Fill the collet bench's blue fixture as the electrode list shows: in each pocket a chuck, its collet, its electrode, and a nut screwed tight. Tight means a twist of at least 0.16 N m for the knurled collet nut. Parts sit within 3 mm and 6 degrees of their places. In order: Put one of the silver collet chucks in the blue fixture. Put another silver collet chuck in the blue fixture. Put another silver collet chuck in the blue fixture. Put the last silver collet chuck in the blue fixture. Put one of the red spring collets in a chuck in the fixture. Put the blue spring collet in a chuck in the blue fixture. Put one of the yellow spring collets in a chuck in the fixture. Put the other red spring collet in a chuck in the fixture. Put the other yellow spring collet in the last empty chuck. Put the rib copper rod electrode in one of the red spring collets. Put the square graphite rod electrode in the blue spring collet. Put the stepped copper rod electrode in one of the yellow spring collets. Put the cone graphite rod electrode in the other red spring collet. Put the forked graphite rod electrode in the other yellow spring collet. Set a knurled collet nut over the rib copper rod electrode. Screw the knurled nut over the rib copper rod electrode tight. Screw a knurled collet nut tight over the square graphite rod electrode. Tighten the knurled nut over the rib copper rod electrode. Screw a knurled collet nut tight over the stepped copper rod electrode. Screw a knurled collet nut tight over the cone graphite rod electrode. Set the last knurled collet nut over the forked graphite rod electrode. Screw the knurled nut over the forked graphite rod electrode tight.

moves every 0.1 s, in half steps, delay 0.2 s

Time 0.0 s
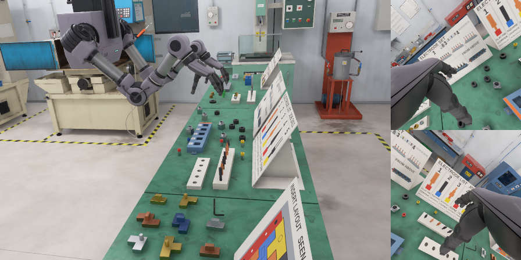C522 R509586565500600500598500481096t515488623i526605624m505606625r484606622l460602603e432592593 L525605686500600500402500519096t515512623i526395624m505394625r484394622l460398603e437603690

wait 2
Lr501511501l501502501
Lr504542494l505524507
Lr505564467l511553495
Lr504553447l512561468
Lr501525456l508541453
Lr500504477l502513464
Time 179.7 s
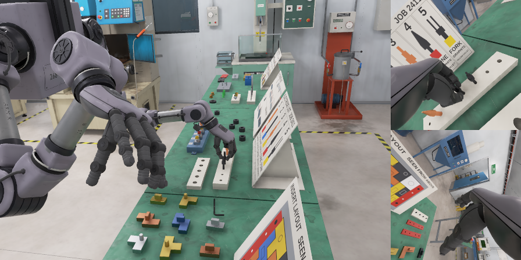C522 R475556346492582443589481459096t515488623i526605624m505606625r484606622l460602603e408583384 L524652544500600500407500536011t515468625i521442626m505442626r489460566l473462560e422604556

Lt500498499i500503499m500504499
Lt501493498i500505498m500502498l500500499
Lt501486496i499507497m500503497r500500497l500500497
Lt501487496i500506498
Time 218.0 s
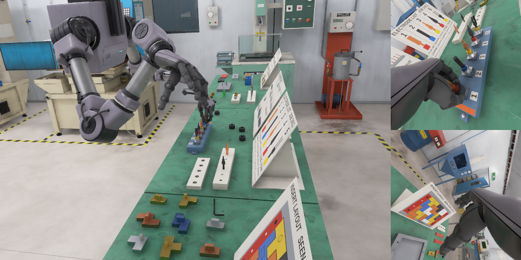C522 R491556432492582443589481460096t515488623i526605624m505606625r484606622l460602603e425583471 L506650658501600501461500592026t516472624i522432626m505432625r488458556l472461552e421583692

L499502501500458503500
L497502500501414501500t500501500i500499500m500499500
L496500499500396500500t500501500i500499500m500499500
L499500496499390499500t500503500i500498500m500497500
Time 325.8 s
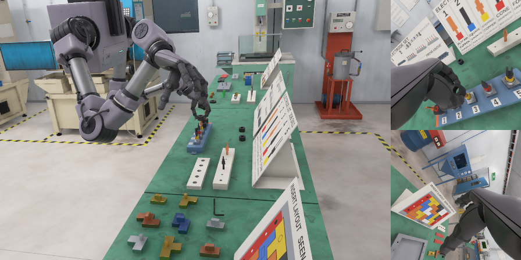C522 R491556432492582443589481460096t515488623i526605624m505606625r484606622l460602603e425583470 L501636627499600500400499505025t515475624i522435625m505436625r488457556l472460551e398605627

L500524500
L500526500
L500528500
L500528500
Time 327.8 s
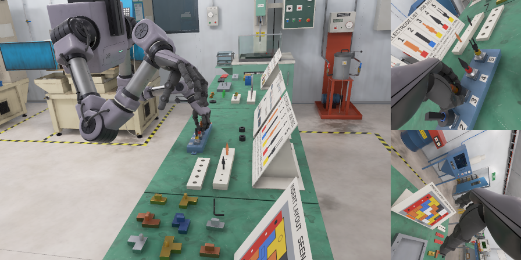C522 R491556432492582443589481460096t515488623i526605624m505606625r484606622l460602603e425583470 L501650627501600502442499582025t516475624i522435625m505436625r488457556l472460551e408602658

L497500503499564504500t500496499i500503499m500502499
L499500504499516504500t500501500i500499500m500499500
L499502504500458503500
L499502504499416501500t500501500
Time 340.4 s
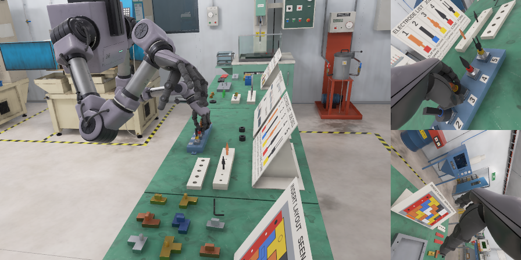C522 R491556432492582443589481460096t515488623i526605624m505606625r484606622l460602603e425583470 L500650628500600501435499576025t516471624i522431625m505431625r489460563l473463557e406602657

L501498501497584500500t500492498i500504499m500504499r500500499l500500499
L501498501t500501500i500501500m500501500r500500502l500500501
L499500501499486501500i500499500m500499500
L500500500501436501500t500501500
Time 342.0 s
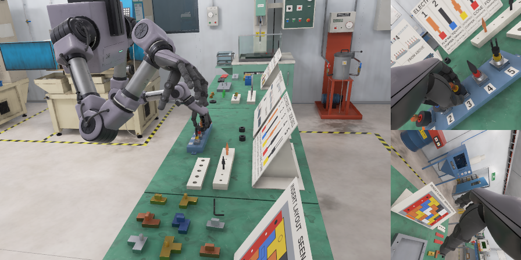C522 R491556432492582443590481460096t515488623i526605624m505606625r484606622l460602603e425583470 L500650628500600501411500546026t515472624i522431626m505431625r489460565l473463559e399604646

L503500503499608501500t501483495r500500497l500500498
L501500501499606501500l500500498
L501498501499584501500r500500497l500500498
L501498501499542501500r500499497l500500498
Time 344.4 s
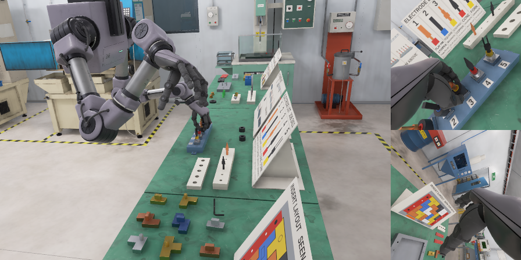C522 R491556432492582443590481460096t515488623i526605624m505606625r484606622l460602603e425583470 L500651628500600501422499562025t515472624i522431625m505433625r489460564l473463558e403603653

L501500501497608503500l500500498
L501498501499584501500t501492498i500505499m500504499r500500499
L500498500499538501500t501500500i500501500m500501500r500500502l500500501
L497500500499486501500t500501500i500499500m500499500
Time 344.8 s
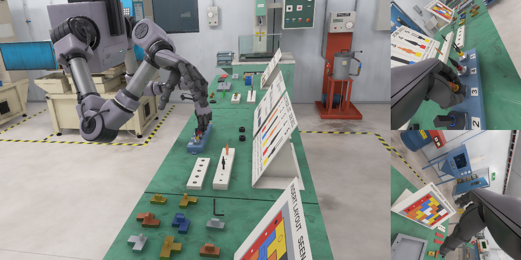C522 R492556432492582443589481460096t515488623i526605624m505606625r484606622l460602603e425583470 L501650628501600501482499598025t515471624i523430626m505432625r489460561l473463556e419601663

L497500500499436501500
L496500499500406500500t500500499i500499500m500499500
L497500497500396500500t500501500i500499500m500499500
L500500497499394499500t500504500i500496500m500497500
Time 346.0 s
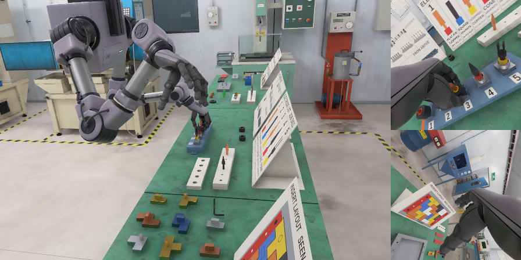C522 R491556432492582443589481460096t515488623i526605624m505606625r484606622l460602603e425583470 L500650628499600500404499529029t515476624i522431625m505434626r489460566l473462559e397604639

L499500501499608501500t501484496i499510498m500507497l500500497
L500500503499608501500i499511497m500508497r500500497
L500500503499608501500r500500497l500500498
L499498501499582501500t501493499i500506499m500504499r500500499l500500499
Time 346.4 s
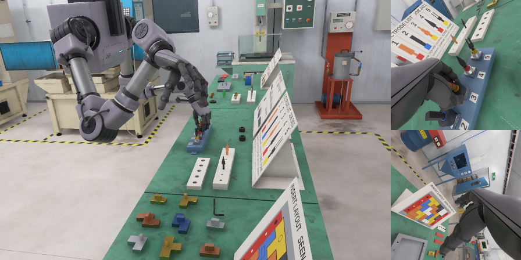C522 R491556432492582443589481460096t515488623i526605624m505606625r484606622l460602603e425583470 L501651628500600501452499588025t515473624i522431626m505434625r489460563l473462556e411602661

L499498501499540501500t500501500i500499500m500500501r500500502l500500501
L499500501499486501500m500499500
L499502501499436501500i500499500m500499500
L497502500500404500500t500501500m500499499
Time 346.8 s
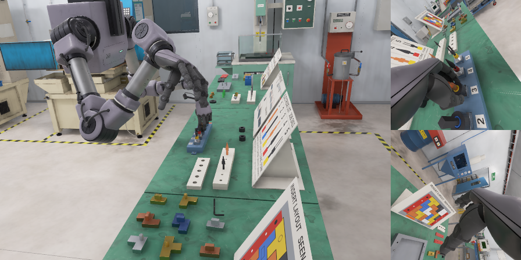C522 R492556432492582443589481460096t515488623i526605624m505606625r484606622l460602603e425583470 L501650628500600501480499598028t515474624i523430626m505433626r489460563l473463557e419601663

L496500499500396500500i500499500
L497498497499396499500t500503500i500497500m500498499
L500498497500396497500
L500500497501402499500t500497500i499506499m500499500r500500503l500500503
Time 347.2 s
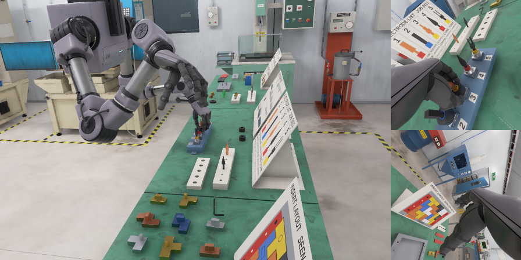C522 R491556432492582443590481460096t515488623i526605624m505606625r484606622l460602603e424583470 L500651628499600500420499560031t515475624i523428626m505431625r489460564l473462557e403603653

L500498497501424499500i499506500m500499501
L500498500501452499500m500499501r500500502l500500502
L500500500503478500500t501500500i500501500
Lt501494499i500504499m500503499r500500499l500500499
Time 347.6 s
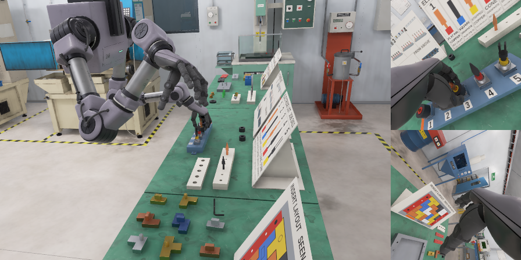C522 R491556432492582443589481460096t515488623i526605624m505606625r484606622l460602603e425583470 L500650628500600499400500508029t515474624i522431626m505429625r489460566l473463560e396604632

Lt501488497i499507498m500507498r500500497l500500497
Lt501483495i499509497m500508497
Lt501487497i499507498m500505499r500500497
Lt501489497i499508498m500504499r500500497l500500498
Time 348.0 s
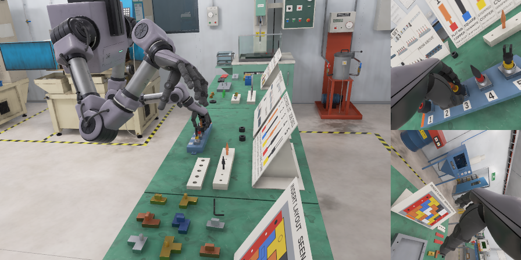C522 R491556432492582443590481460096t515488623i526605624m505606625r484606622l460602603e425583470 L500651627499600500400499505026t515472624i522432625m505432624r489460564l473462557e396604630

L501500501l500500498
Lr500500497l500500498
Lr500500497l500500498
Ll500499498
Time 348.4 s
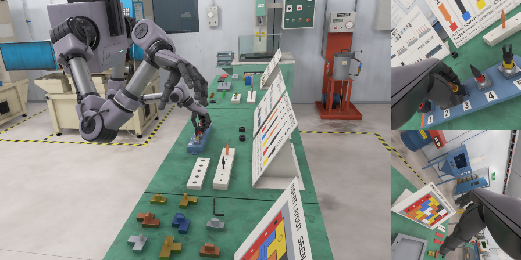C522 R491556432492582443589481460096t515488623i526605624m505606625r484606622l460602603e425583470 L500651627499600500400499505026t515473624i522432625m505432625r489460561l473463555e396604630

Li499507499r500499497l500499498
L500500503500502500500l500499498
L500500503500522500500t502488497i499508498l500499498
L500500503500548500500t502486497i499509498m500505499r500499499
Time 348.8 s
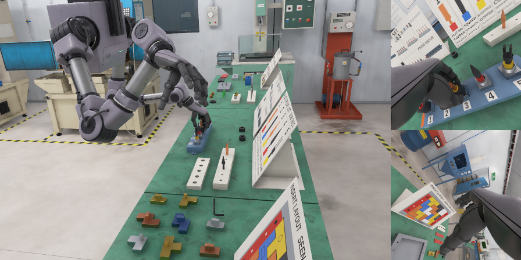C522 R491556432492582443589481460096t515488623i526605624m505606625r484606622l460602603e425583470 L500651628500600500400500506026t515473624i522432626m505432625r488459557l473462553e396604631

L501502504500576500500t502485496m500505498l500499499
L500502503500596500500t501484495i499510497m500505498r500499499l500499499
L500500503500606500500r500499499
L501500501499608501500
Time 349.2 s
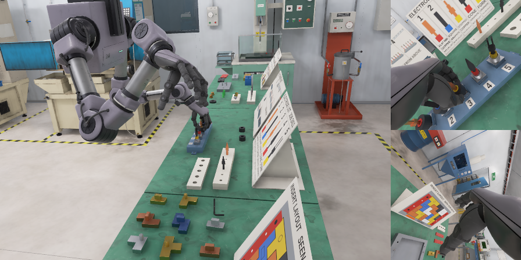C522 R491556432492582443590481460096t515488623i526605624m505606625r484606622l460602603e425583470 L500651628500600501416499554025t516472624i522432626m505433624r488458556l472460551e401604649

L503500503499610501500
L503500503499600501500t500488497i499508498m500504499
L501500501499562501500t500496500i500503500m500501500
L501500501499514501500t500501500i500499500m500499500
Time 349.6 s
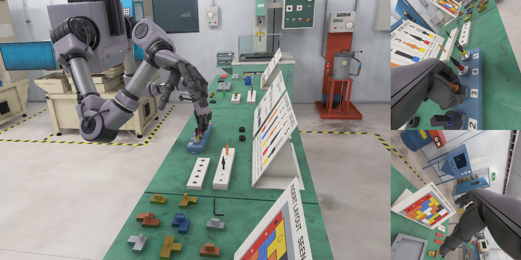C522 R491556432492582443589481460096t515488623i526605624m505606625r484606622l460602603e425583470 L500651628501600501477499597025t516472624i522431625m505433624r488457555l472460551e418601663

L499502501499458501500
L499502501499416501500t500501500m500499500
L497500500500400500500t500501500i500500499m500499500
L497500497501396499500t500503500i500498500m500498500
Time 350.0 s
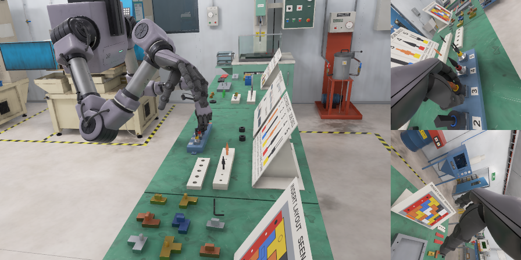C522 R491556432492582443590481460096t515488623i526605624m505606625r484606622l460602603e425583470 L501651628499600500457499590029t516474624i523429626m505431625r488457555l472460551e413601663

L500500497500394497500m500498500
L499500499500398497500t499499500m500501500r500503511l501502509
L499500499501414499500t499496501m500504501
L500500497503440500500
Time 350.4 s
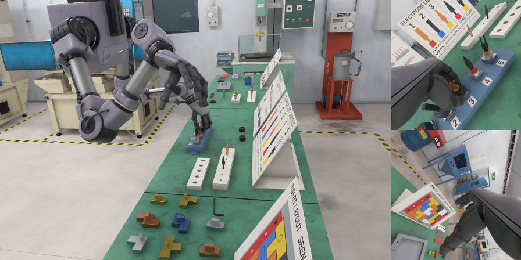C522 R491556432492582443590481460096t515488623i526605624m505606625r484606622l460602603e425583470 L500651628499600499406500535033t516476624i523427625m505429625r488458557l472461552e398604643

L501500499503486500500t500496500m500504500
L500500500501534499500i500502500m500501499
L500500503500572500500t501490497i500505499m500504498r500500498l500500499
L501500501500596500500t501484495i499508498m500507497r500500497l500500497
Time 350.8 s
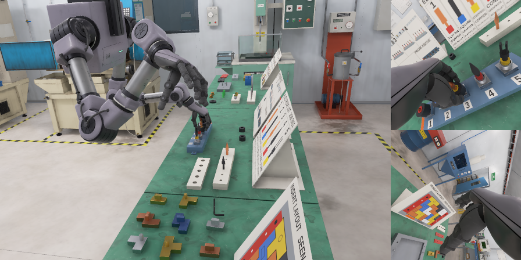C522 R491556432492582443590481460096t515488623i526605624m505606625r484606622l460602603e425583470 L500651628500600500403500522028t515473625i523428626m505432626r489460566l473462559e397604637

L501498501500606500500t501483495i499509498m500509497
L501498501499608501500r500500497
L501498501499608501500r500500497l500500498
L501498501499600501500t500488497i500506499m500507498r500500498
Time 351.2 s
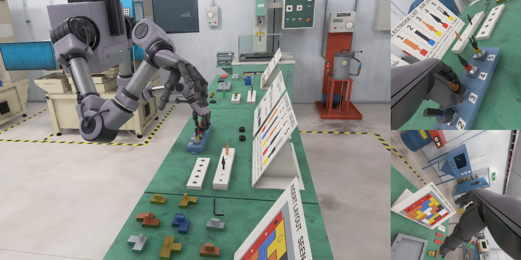C522 R491556432492582443589481460096t515488623i526605624m505606625r484606622l460602603e425583470 L500651628500600501443499582025t515471624i523430625m505432625r489460563l473462557e409602660

L500498500497564500500t500496499i500502499m500502499r500500501l500500499
L500498500499512501500t500501500i500499500m500499500r500500502l500500501
L497500500499460501500
L499500499499418501500t500501500i500499500m500499500
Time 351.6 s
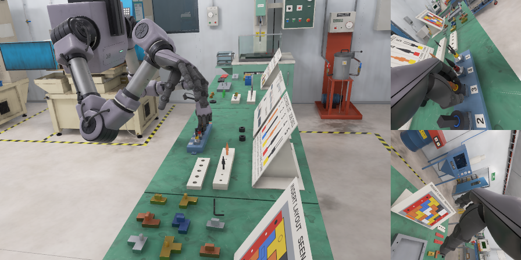C522 R491556432492582443589481460096t515488623i526605624m505606625r484606622l460602603e425583470 L501651628500600501484499599027t515472624i523428625m505431625r489460562l473462555e420601663

L496500499500398500500t500501500i500499500
L497500497500392500500t500503500i500497500m500497500
L500500497501394499500i500498500
L500500497501398499500t500499500i500501500m500502500r500500503l500500503
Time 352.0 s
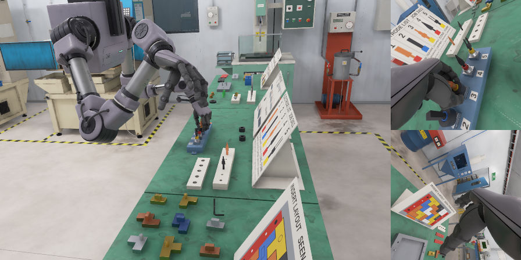C522 R491556432492582443590481460096t515488623i526605624m505606625r484606622l460602603e424583470 L500651628499600500426499567031t515474624i523427625m505429625r489460563l473462556e404603655

L499500499501416499500t500496500i500504500m500505500
L499500499501440499500
L500500500501486499500t500501500i500504500m500505500
L500500500501534499500i500504500m500500499
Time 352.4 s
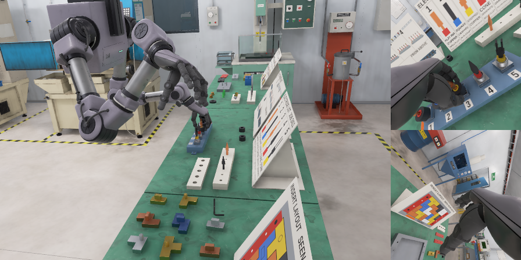C522 R491556432492582443590481460096t515488623i526605624m505606625r484606622l460602603e425583470 L500651628499600499401500512028t515474625i523429625m505432625r489460566l473462559e396604634

L500500503503572500500i500505500m500499500
L499500501501594501500t500496499i500501500m500502499
L501500501500606500500t501489498i500504499m500506499r500500498l500500499
L500500503499608501500t501483496i499507498m500509497r500500497l500500497
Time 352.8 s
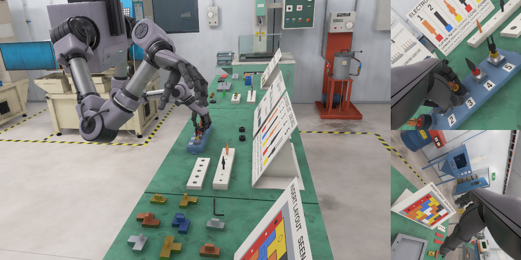C522 R491556432492582443589481460096t515488623i526605624m505606625r484606622l460602603e425583470 L500651628500600501416499554029t515475624i522431626m505432625r489460566l473462559e401604649

L499500501497606503500t501483495i499509497m500509497
L499500501497602503500i499510498r500500497
L499498501499562501500r500500497l500500498
L499498501499524501500t502485496i499510498l500500498
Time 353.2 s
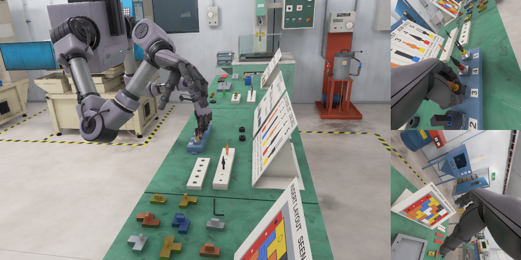C522 R492556432492582443589481460096t515488623i526605624m505606625r484606622l460602603e425583470 L501651628500600501477499597025t515471624i523430625m505434625r489460563l473462557e418601663

Lt501488497i499509498m500508498r500500497l500500498
Lt501489497i499507498m500507498l500499498
Lt501487497i499508498r500499497l500499498
Lt501493499i500504499m500504499r500500499l500500499
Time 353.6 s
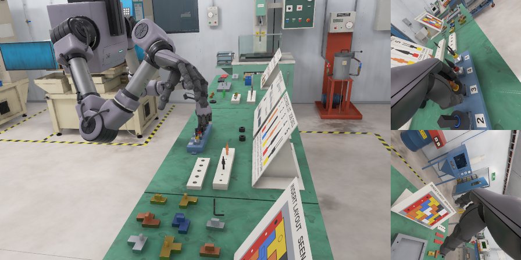C522 R491556432492582443589481460096t515488623i526605624m505606625r484606622l460602603e425583470 L501651628500600500488500599025t515472624i523430625m505434625r489460559l473462554e421601663

L500500500500498500500t500499500i500500501m500500499r500500502l500501501
L499502501500474500500t500501500i500499500m500499500
L497502500500434500500r500500502
L496500499500406500500t500501500i500499500m500499500
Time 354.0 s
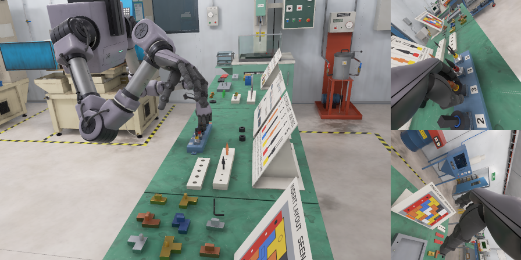C522 R492556432492582443589481460096t515488623i526605624m505606625r484606622l460602603e425583470 L501651628500600500480500598027t515473624i523429626m505432625r489460560l473462554e419601664

L499500499500396500500t500501500i500499500
L501500499501394499500t501504500i500496500m500498499
L500500497501394499500
L499498496501406499500t500496500i499506500m500504500r500500506l500500505
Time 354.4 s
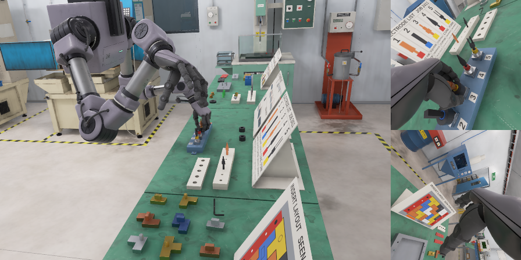C522 R491556432492582443590481460096t515488623i526605624m505606625r484606622l460602603e425583470 L500651628499600500419499559030t515474624i523428626m505431625r489460560l473462554e403603652

L500498497501424499500t500495500i499506500m500504501
Li499506499m500504500
L500500500501512499500t500499499m500501499r500500501
L500500503501556499500t501492498i500505499m500503498r500500499l500500499
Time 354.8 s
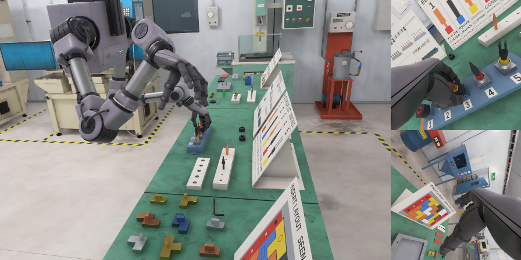C522 R491556432492582443589481460096t515488623i526605624m505606625r484606622l460602603e425583470 L500651628499600499401499511028t514474625i522431626m505432626r489460566l473462559e396604633

L500500503501586499500t502485496i499508499m500506498r500500497l500500497
L500500503500602500500t502482495i499510498m500508497
L500500503499608501500r500500497
L501500501499608501500i499511497r500500497l500500498
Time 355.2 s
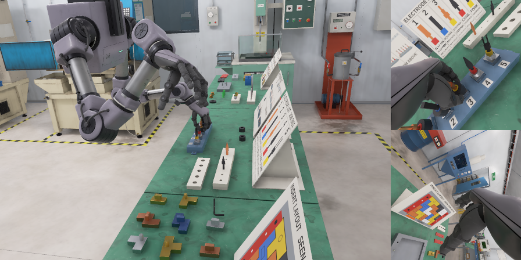C522 R491556432492582443590481460096t515488623i526605624m505606625r484606622l460602603e425583470 L500651628500600501421499562025t516472624i522431626m505433625r489460564l473462557e403603652

L501500501499608501500t500485496l500500498
L500498503499584501500t500492498i500505499m500504499r500500499l500500499
L500498503499540501500t501500500i500499500m500500501r500500502l500500501
L499500501499486501500t500501500m500499500
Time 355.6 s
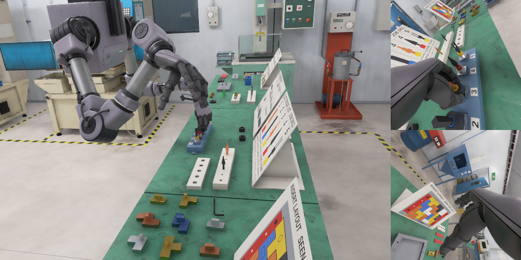C522 R492556432492582443589481460096t515488623i526605624m505606625r484606622l460602603e425583470 L501651628500600501482499598025t515472624i522431626m505433625r489460561l473462555e420601663

L499500501499436501500t500501500i500499500
L497502500500406500500m500499499
L497500497500394500500t500501500i500499500
L499500496501394499500t500503500i500497500m500497500
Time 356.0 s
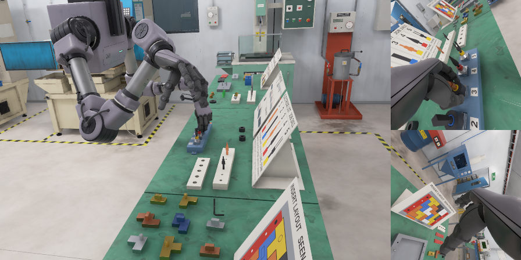C522 R491556432492582443590481460096t515488623i526605624m505606625r484606622l460602603e425583470 L500651628499600500449499586029t515473624i523429626m505431625r489460563l473462556e411601662

L501500499501394499500t500503500
L499500499501404499500t500497500i499506499m500499500r500500503l500500503
L499498499503424497500i499507499m500499500
L501498499503464497500
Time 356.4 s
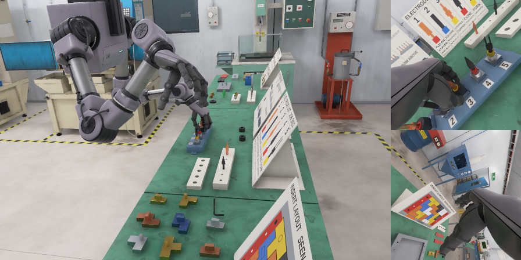C522 R491556432492582443590481460096t515488623i526605624m505606625r484606622l460602603e425583470 L500651628499600499404499527033t515475624i523427626m505428625r489460564l473462557e397604640

L500500500501514499500t499500500i500501500
L501500504501556499500t501494498i500503499m500503499r500500499
L501500504500586500500t501487496i500506498m500507498r500500497l500500497
L501500501500602500500t501483495i499508498m500508498
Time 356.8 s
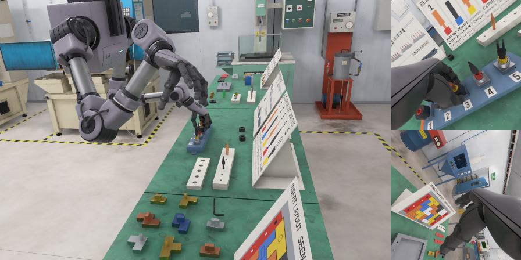C522 R491556432492582443590481460096t515488623i526605624m505606625r484606622l460602603e425583470 L500651628500600500404500529030t515474624i522430625m505428625r489460566l473462559e397604640

L503498503500608500500i499509498r500500497
L501498501499608501500r500500497l500500498
L503498503499608501500l500500498
L503498503499582501500t500493498i500505499m500503499r500500499l500500499
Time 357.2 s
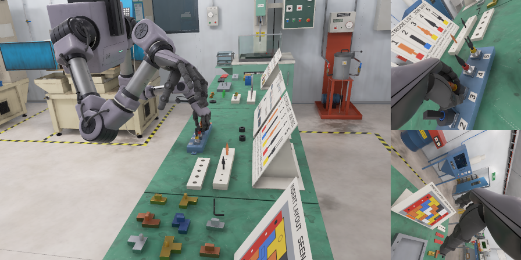C522 R491556432492582443589481460096t515488623i526605624m505606625r484606622l460602603e425583470 L500651628500600501452499588026t515471624i522431625m505431624r489460562l473462556e411602661

L503498500499542501500t500501500i500501500m500501500r500500502l500500501
L500498500499486501500i500499500m500499500
L500498500499434501500t500501500
L497500500500406500500i500499500m500499500
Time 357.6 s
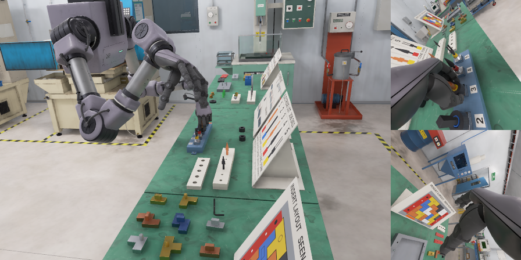C522 R492556432492582443589481460096t515488623i526605624m505606625r484606622l460602603e425583470 L501651628500600500480500598028t516473624i523430625m505430625r489460563l473462556e419601663

L497500497500396500500t500501500i500499500m500499500
L499500499500396497500
L501500499501394499500
L500500497501404499500t500498501i500504500m500503501r500500503l500500503
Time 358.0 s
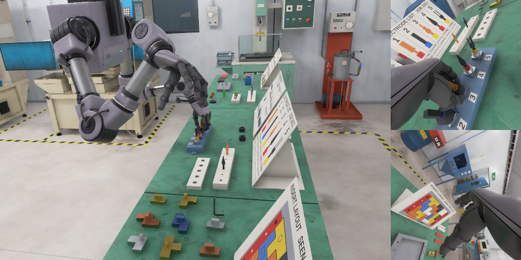C522 R491556432492582443590481460096t515488623i526605624m505606625r484606622l460602603e425583470 L500651628499600500420500560031t515474624i523428625m505429625r489460563l473462556e403603653

L500500497501426499500i500501500m500504501
L499500499501452499500t500500501l500500503
L499500499503478500500t500501500i500498500m500505500
L501500499503494500500t500495499i500503500m500502499
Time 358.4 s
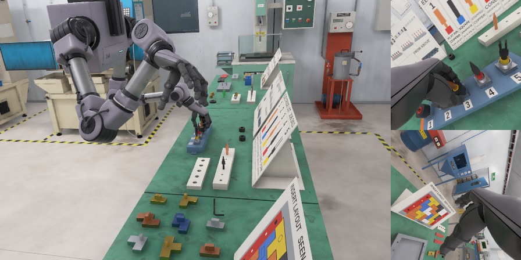C522 R491556432492582443590481460096t515488623i526605624m505606625r484606622l460602603e425583470 L500651628500600499400500508029t515474625i523429625m505431626r489460566l473462559e396604632

Lt501489497i500506499m500505498r500500498l500500498
Lt501488497r500500497
L500500500t501490497l500500497
L500500500500504500500t501488497i500505499m500505498r500500497l500500498
